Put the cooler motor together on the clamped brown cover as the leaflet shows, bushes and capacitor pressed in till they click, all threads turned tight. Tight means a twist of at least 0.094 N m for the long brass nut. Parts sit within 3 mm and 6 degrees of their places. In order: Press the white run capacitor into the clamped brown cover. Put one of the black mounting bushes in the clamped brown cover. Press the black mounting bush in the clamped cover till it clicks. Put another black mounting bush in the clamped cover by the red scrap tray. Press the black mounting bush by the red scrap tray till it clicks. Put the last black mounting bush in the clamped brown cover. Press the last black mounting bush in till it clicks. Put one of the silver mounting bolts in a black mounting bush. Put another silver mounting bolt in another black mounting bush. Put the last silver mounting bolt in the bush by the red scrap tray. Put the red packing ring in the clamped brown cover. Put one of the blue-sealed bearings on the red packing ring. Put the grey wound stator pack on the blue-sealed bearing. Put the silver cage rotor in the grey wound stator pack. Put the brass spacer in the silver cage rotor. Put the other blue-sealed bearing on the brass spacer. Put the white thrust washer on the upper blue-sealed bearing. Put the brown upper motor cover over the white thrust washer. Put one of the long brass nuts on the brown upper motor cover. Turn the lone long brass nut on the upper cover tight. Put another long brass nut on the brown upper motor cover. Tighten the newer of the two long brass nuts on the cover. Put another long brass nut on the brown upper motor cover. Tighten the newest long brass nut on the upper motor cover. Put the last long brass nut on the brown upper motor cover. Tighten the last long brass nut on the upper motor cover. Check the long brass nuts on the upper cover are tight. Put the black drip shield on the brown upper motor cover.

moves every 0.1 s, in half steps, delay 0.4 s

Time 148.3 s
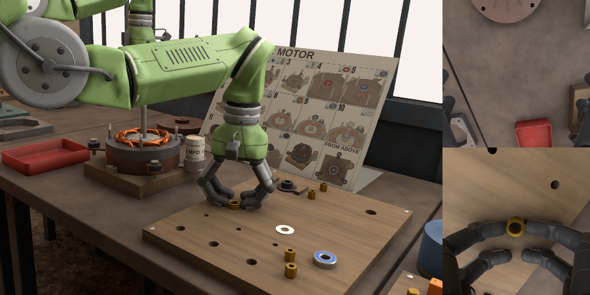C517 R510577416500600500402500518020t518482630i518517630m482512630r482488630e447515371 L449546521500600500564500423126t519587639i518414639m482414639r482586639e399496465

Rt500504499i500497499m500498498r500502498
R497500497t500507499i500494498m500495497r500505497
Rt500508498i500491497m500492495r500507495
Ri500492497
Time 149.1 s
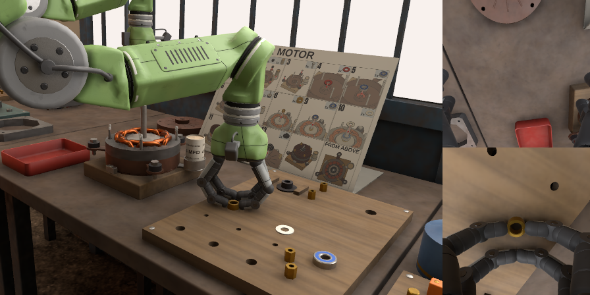C517 R510577416500600500402500518015t518485630i518516630m482506630r482494630e447515371 L449546521500600500564500423126t519587639i518414639m482414639r482586639e399496465

R497474501
R483456513
R467442529
R450436546
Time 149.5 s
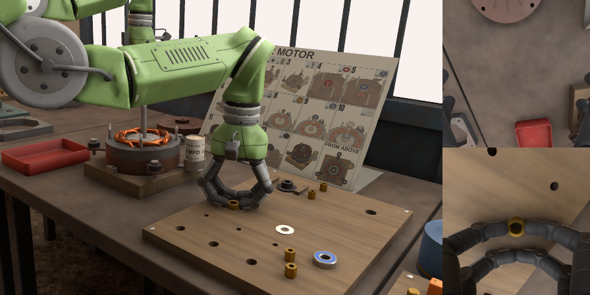C517 R510577416500600500402500518014t518485631i518516630m482506630r482494630e447514371 L449546521500600500564500423126t519587639i518414639m482414639r482586639e399496465

R436436560
R429438569
R427440570
R427440568
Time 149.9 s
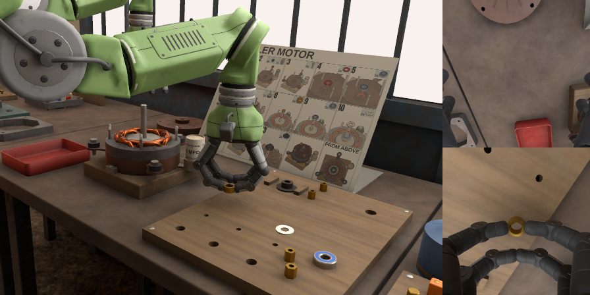C517 R505567420501600500402501518014t518485631i518516630m482506630r482494630e445511371 L449546521500600500564500423126t519587639i518414639m482414639r482586639e399496465

R427440570
R427440570
R427440570
R427444568
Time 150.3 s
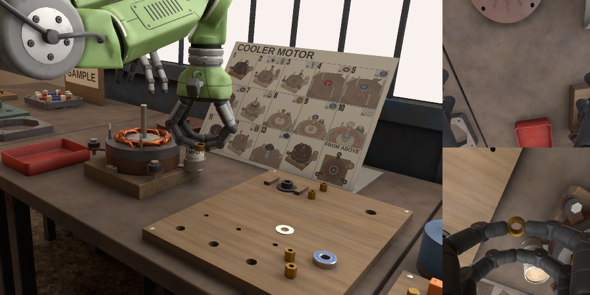C517 R492555433501600500402501518014t518485631i518516630m482506630r482494630e444507374 L449546521500600500564500423126t519587639i518414639m482414639r482586639e399496465

R431452563
R447472547
R466492530
R482500515
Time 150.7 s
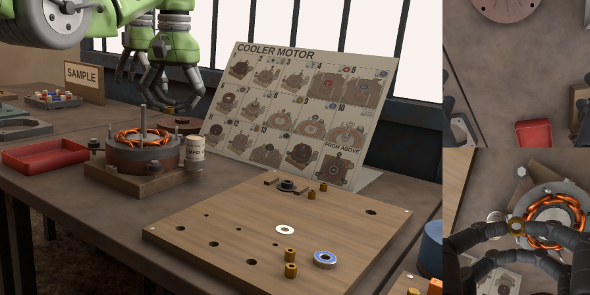C517 R475541450501600500402501518014t518485631i518516630m482506630r482494630e444496383 L449546521500600500564500423126t519587639i518414639m482414639r482586639e399496465

hold
hold
hold
R500518487
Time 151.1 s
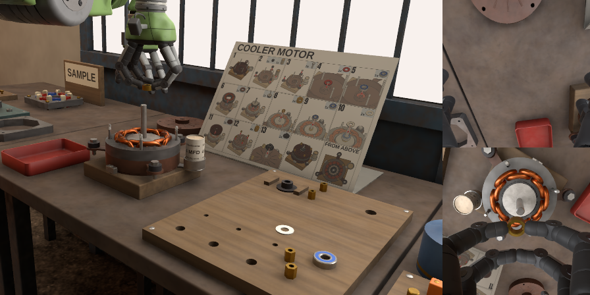C517 R466537459501600500402501518014t518485631i518516630m482506630r482494630e444493388 L449546522500600500564500423126t519587639i518414639m482414639r482586639e399496465

R499536478500502500500
R498536480
R499526491500500500500
R499522496
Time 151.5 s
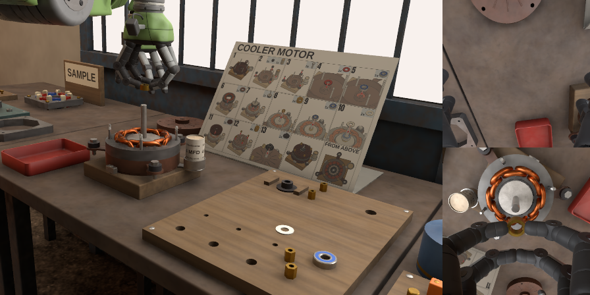C517 R465537460500600500402500518014t518485631i518516630m482506630r482494630e444493388 L449546521500600500564500423126t519587639i518414639m482414639r482586639e399496465

R498524499
R500528500
R501532498e500524500 Le502498501
R499534496
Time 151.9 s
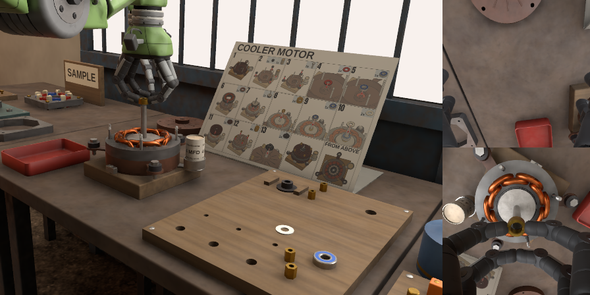C517 R465544457500600500402500518014t518485631i518516630m482506630r482494630e443497385 L449546521500600500564500423126t519587639i518414639m482414639r482586639e399496465

R499536497
R499534497
R499532497
R499518497
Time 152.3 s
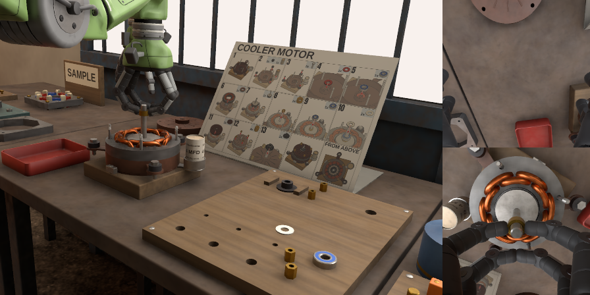C517 R465550457500600499402500518014t518485631i518516630m482506630r482494630e443501385 L449546522500600500564500423126t519587639i518414639m482414639r482586639e399496465

hold
hold
Rt500504497i500494497m500494497r500506497
Rt500502499i500498499m500498499r500502499
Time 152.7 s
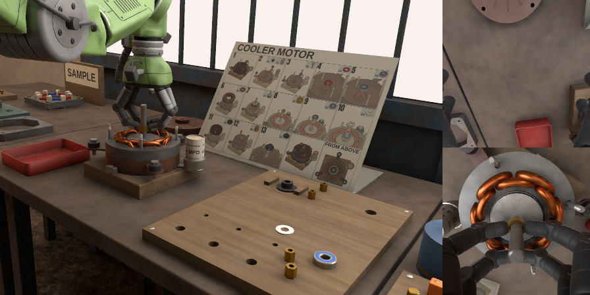C517 R465558457500600499402500518014t518485631i518516630m482506630r482494630e443505384 L449546521500600500564500423126t519587639i518414639m482414639r482586639e399496465

R501498498t500499500i500501500m500501500r500499500
Rt500499500i500501500
Rt500498500i500501500m500502500r500498500
R499498497t500497500i500502500m500502500r500498500
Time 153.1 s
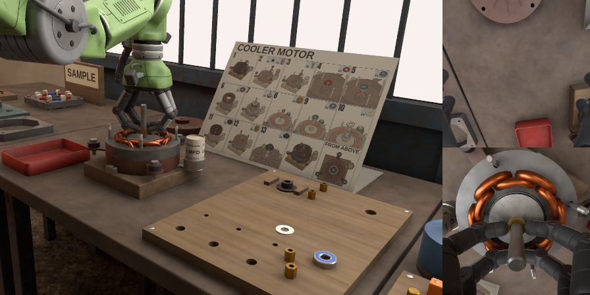C517 R465558457500600500402500518015t519485631i518516630m482506630r482494630e443505384 L449546521500600500564500423126t519587639i518414639m482414639r482586639e399496465

Rt500495500i500505500m500507500r500493500
Rt500493500i500509500m500514500r500486500
Rt500496500i500506500
Ri500502500
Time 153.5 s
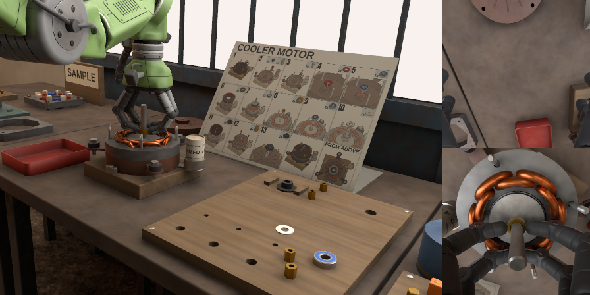C517 R465558457500600500402500518019t518483631i518518631m482508630r482492630e443505384 L449546521500600500564500423126t519587639i518414639m482414639r482586639e399496465

Ri500498500
Ri500497500
R499496497t500499500i500499500m500502500r500498500
R499476497t500495500i500504500m500506500r500494500
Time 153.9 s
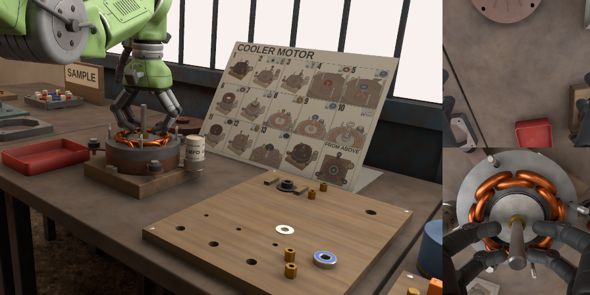C517 R465558457500600500402500518032t518477631i518525631m482521630r482479630e443505384 L449546521500600500564500423126t519587639i518414639m482414639r482586639e399496465

R499456497i500505500
R498440499
R501436496
R515442488498502499500
R534454476498506499500
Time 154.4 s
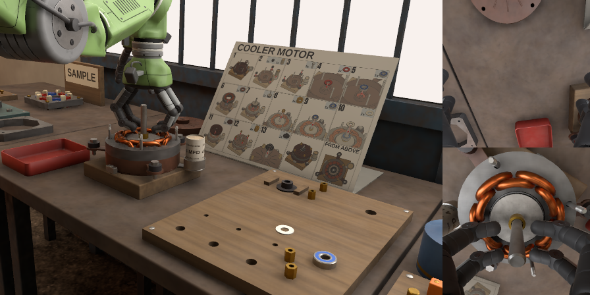C517 R465556457500600500402500518033t518475631i518524631m482524631r482476631e443504384 L449546521500600500564500423126t519587639i518414639m482414639r482586639e399496465

R560482455499510502500
R583508438499514502500
R593522429500516500500
R594528425499516497500
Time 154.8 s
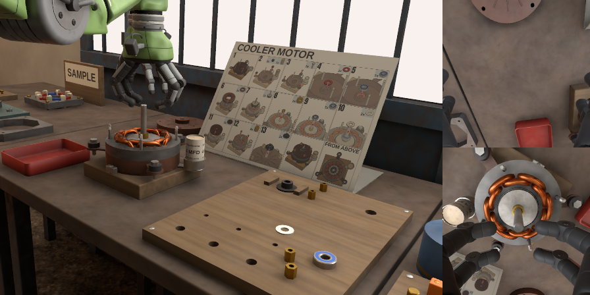C517 R466544456501600500402501519040t519472631i518528631m482528631r482472631e443498384 L449546521500600500564500423126t519587639i518414639m482414639r482586639e399496465

R593530422499516497500
R587530420499516497500
R583528415499516497500
R580528411501516498500
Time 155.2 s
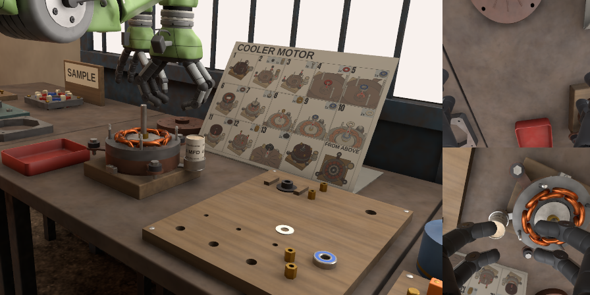C517 R482543445499600500404499528040t519472631i518528631m482528631r482472631e445498379 L449546521500600500564500423126t519587639i518414639m482414639r482586639e399496465

R579528409501516498500
R577528406499516497500
R573528407499516497500
R570528404499516497500
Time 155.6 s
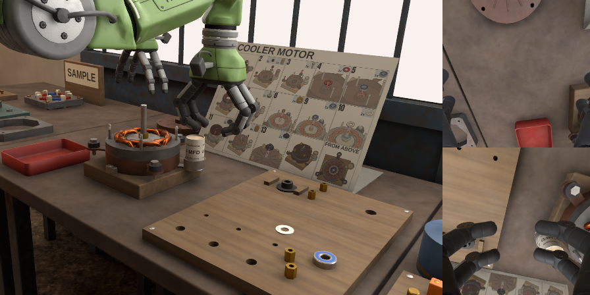C517 R503551425499600500409499541040t519472631i518528631m482528631r482472631e448503373 L449546521500600500564500423126t519587639i518414639m482414639r482586639e399496465

R570526402499516497500
R570526404499516497500
R569526406499516497500
R565524411499516497500
